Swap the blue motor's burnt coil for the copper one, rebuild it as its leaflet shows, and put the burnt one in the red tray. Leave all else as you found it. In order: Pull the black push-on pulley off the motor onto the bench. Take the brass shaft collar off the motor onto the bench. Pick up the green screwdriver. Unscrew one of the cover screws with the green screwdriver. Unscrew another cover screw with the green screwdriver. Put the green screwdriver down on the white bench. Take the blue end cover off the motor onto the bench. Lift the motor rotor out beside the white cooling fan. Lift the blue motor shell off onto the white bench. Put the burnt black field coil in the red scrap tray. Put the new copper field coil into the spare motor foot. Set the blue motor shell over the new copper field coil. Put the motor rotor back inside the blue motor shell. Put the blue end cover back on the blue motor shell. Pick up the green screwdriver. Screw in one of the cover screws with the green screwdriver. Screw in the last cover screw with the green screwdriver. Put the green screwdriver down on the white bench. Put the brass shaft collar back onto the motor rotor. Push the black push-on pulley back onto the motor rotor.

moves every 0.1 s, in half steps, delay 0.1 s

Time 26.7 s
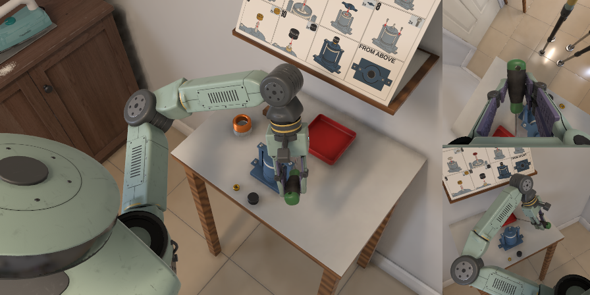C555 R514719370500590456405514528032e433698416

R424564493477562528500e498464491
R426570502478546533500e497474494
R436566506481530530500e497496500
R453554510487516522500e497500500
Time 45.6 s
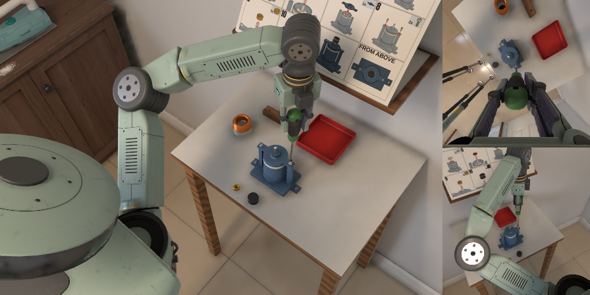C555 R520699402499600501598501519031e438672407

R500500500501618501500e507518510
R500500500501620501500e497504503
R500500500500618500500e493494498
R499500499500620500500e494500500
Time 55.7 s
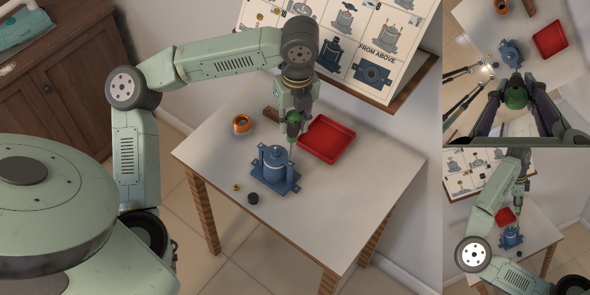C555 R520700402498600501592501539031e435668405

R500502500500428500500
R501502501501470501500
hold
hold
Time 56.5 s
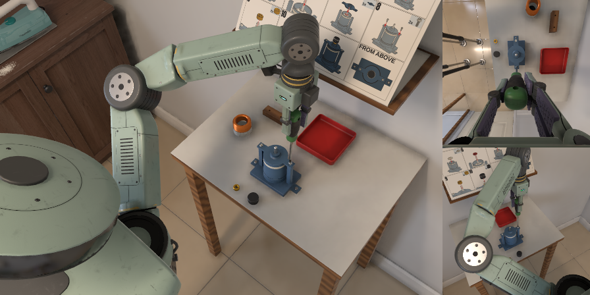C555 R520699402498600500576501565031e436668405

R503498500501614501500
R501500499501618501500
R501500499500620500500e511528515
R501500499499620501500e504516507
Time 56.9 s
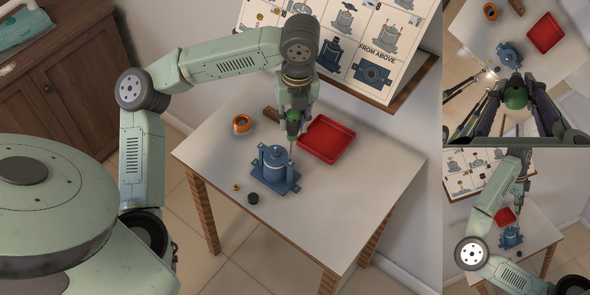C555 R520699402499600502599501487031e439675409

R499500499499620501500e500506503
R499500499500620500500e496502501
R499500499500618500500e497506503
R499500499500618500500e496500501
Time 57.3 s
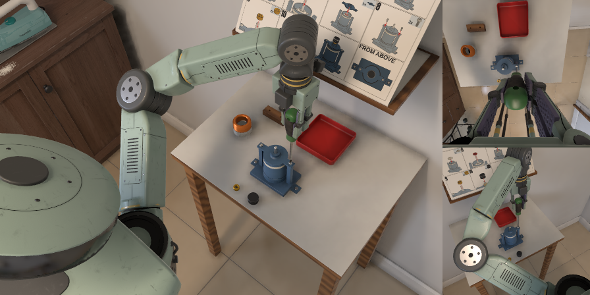C555 R520699402501600502556501417031e438676409

R500500500500620500500e494498500
R500498500500618500500e497500500
R500500500500618500500e499498499
R500500500501618501500e503506503
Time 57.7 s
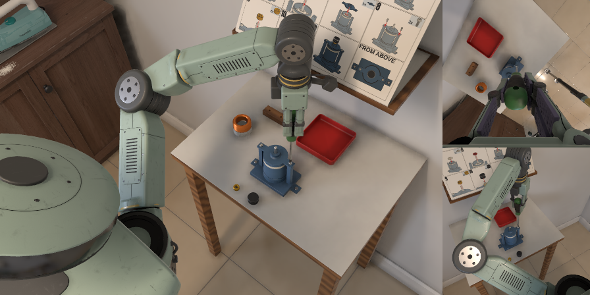C555 R520699402502600500473501404031e437676409

R497500500501618501500e501502501
R499500499499620501500e499498499
R499498501499620501500e503500500
R499498501500620500500e503500500
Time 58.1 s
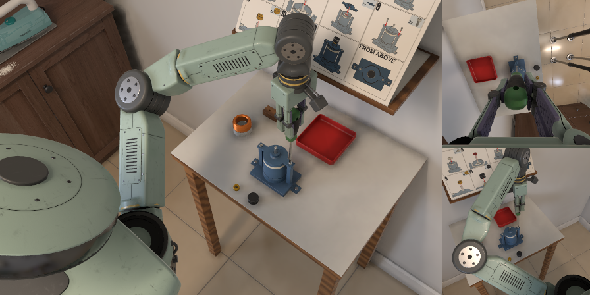C555 R520699402502600499415501448031e437677410

R500500500500618500500e501496499
R500500500501620501500e501498499
R500500500501618501500e504498499
R499500501500612500500e507504502
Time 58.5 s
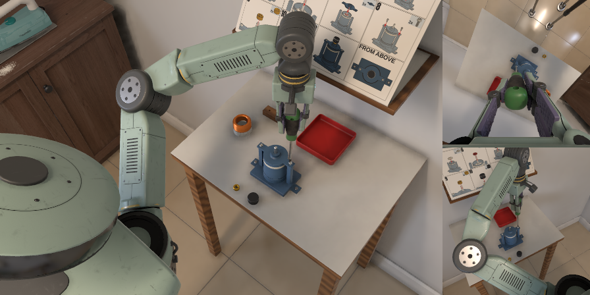C555 R519699402501600498405501530031e438677410

R499502501499572501500
R500506500500530500500
R500508500
R500508500500492500500
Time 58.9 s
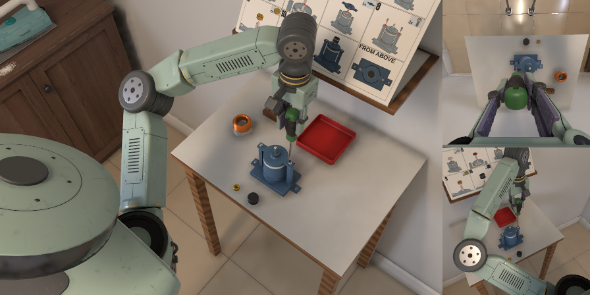C555 R519700402500600498426501567031e439678410

R500506500500452500500
R500504500501408501500
R500502500501386501500
R499502499500380500500
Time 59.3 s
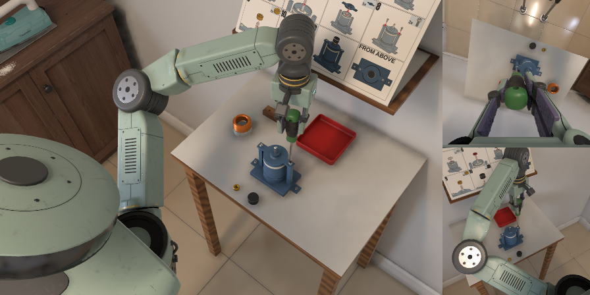C555 R520700402501600498402502520031e435673408

R499502499500382500500e481464479
R500504500500382500500e493482490
R503504500499380501500e501498499
R501502501499380501500e503500500
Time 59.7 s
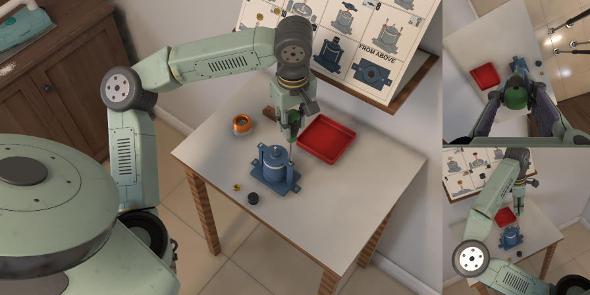C555 R520700402503600500421502439031e433669405

R500502500499380501500e501498499
R500504500500380500500e503504503
R500502500500380500500e505504503
R501502501500382500500e504498499
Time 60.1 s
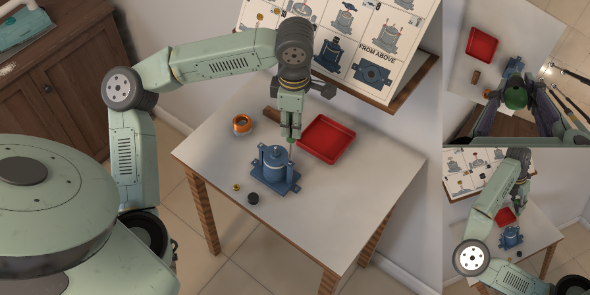C555 R520700402502600501494502400031e433669405

R501502501500380500500e506500500
R501502501500380500500e508504503
R501502501500380500500e504496499
R501502501500382500500e503498497
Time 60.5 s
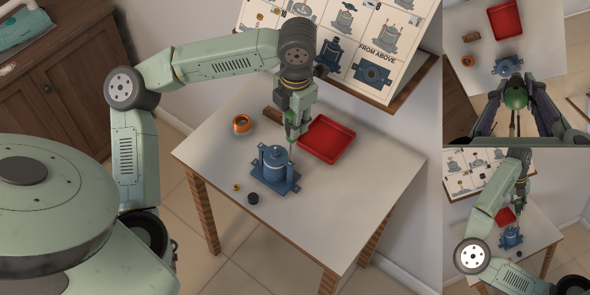C555 R520700402500600502564501423031e434669405

R500502500501382499500e503500500
R500502500501380499500e503500500
R500502503501380499500e503504503
R500502503499380499500e500498497
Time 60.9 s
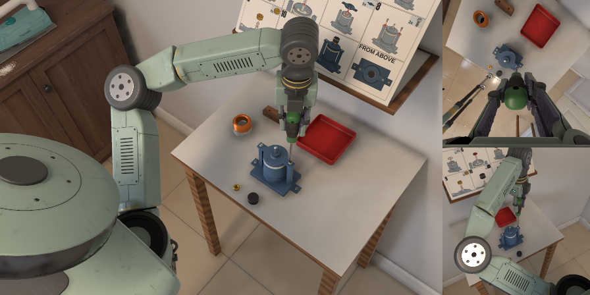C555 R520700402499600502600501497031e435668405

R500502503500380500500e501504501
R500502500501388499500e499498499
R500502500501428499500
R500502500500472500500
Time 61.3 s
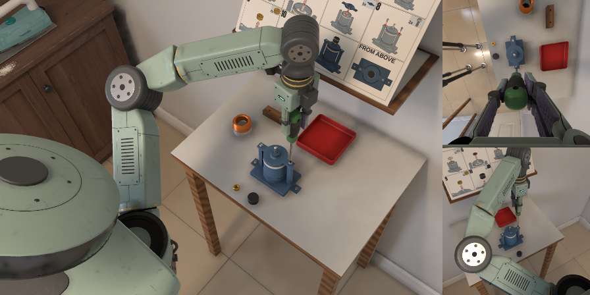C555 R520700402498600500568501573031e435667404

hold
hold
R500496500500500500500
R500490500500508500500
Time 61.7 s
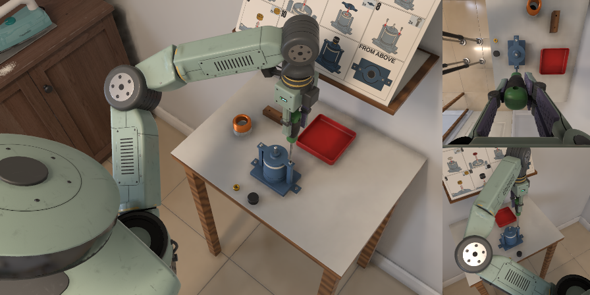C555 R520700402498600500567501574031e435667404

R500488500500544500500
R500494500500584500500
R501500501500606500500
R503500500501608501500e523546525
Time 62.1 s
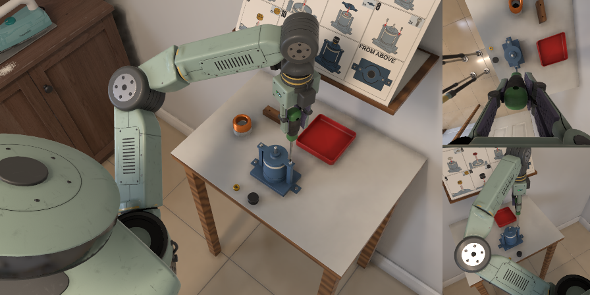C555 R520699402499600501594501533031e437672407

R501500499501608501500e513528515
R501500499501610501500e507514507
R499500499499610501500e496498498
R500498497499610501500e500506503
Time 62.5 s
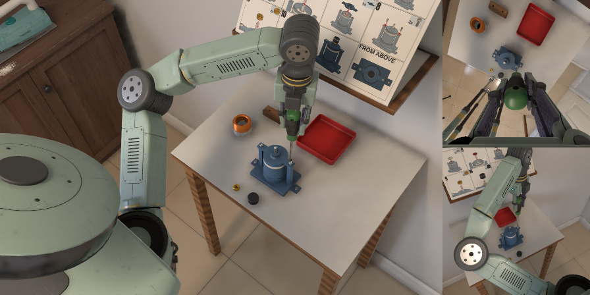C555 R520699402500600502590501457031e439676409

R500500500500608500500e496500501
R501500499500608500500e496502501
R499500499500608500500e494500500
R499500499500608500500e500506503
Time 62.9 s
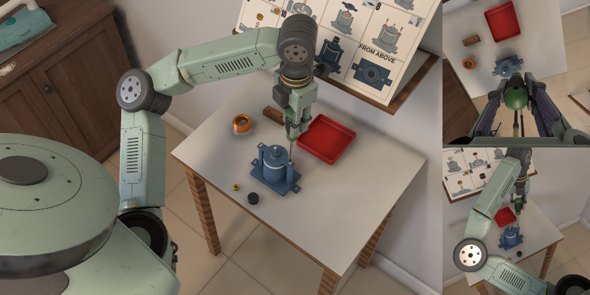C555 R520699402501600502534501406031e438676409

R499500499500610500500e499502501
R499500499500610503500e499498499
R499498499501610501500e500500500
R500498500500602500500e496496498
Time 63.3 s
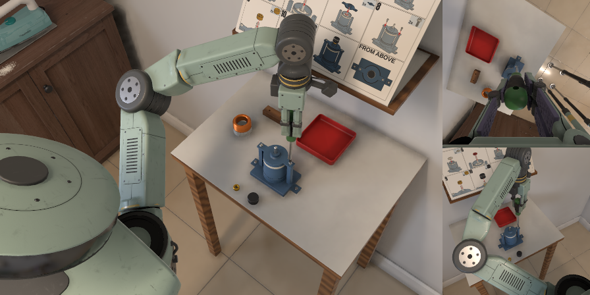C555 R520699402501600501466501406031e438677410

R500504500500564500500e493492495
R500506500500524500500
R500508500
R499508501500492500500
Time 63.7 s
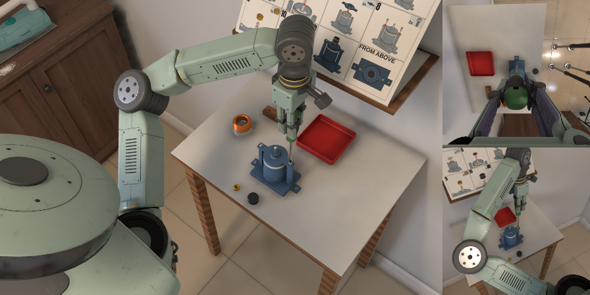C555 R520700401502600500433501426031e437676409

R500506500500456500500
R500502500500416500500e489476488
R501502501500394500500
R501502501499388499500
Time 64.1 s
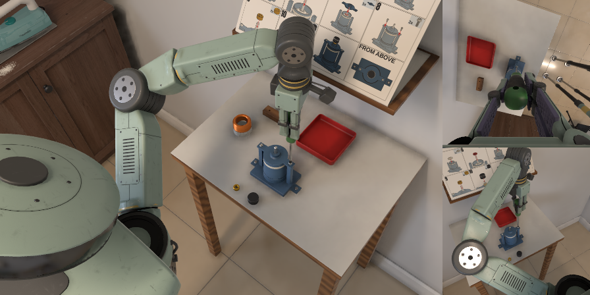C555 R520700402502600501466502406031e436674408

R501502501499388499500e495480488
R500502500500388500500e502492496
R501502501500388500500e504498499
R501502501500390500500e503500500
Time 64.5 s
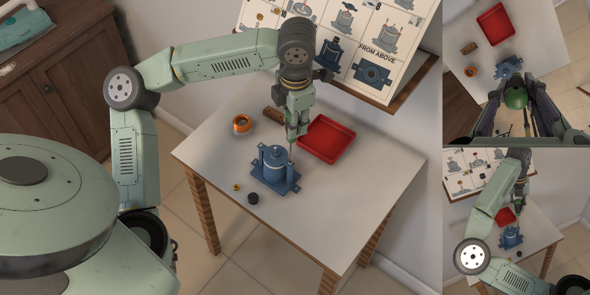C555 R520700402501600502554501416031e434668405

R501502501500390500500e501498499
R501502501501388499500e503500500
R499502501501388499500e499498499
R499502501501390499500e500500500
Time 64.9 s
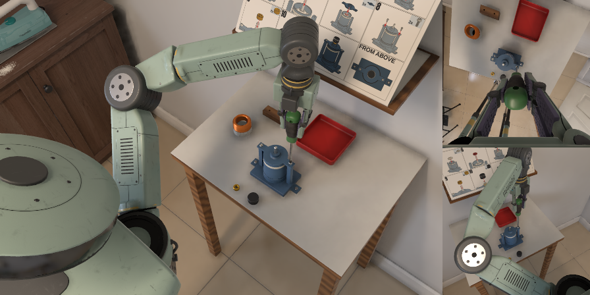C555 R520700402499600502595501470031e435668405

R499502501501392499500e501502501
R500502500500396500500e500500500
R501502501500432500500
R501502501500474500500
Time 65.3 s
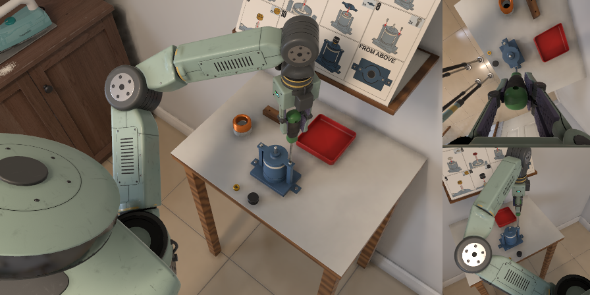C555 R520700402498600501589501545031e435667404

hold
hold
R499488501
R497476500501504499500
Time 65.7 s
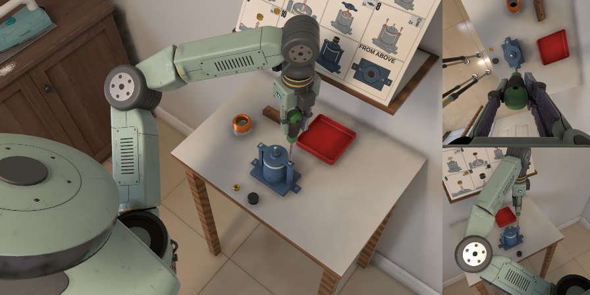C555 R520700402498600500588502547031e435667404

R493474498501526499500
R489484497500554500500
R482494498500582503500
R478498496501600501500e500546527
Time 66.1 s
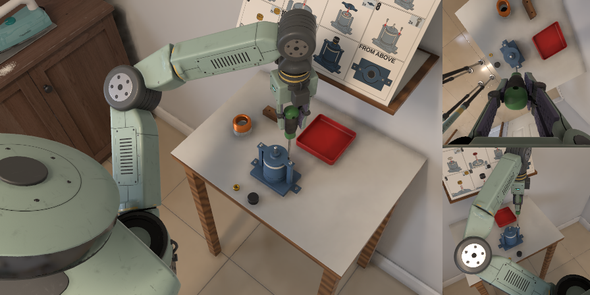C555 R517696402499600502599501514031e435669405

R475500496500612500500e497550527
R475500499499614501500e488534516
R474500501500614503500e481516506
R474498501500614503500e477508502
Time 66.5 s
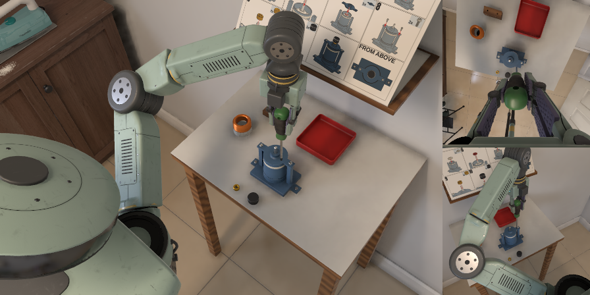C555 R513696401500600502585501447031e434676409

R477498504499614501500e476506500
R478500509499614501500e476504500
R479500513500614500500e476504500
R479500516500614500500e477504499
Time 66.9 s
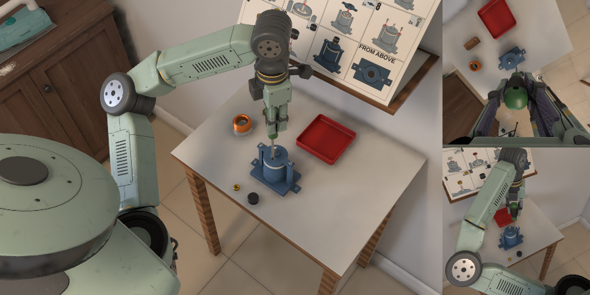C555 R508696403502600501509501400031e428678409

R481500517499614501500e479502497
R481500517500614503500e480500496
R482500519501614501500e483498496
R486502520500614500500e485500498
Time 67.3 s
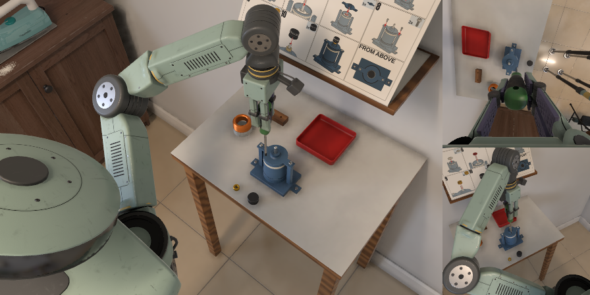C555 R503696407502600500433501426031e423678409

R490504522499612501500e490498498
R493504522499612501500e496498498
R497504524501612501500e499498499
R499504525501612501500e499498499
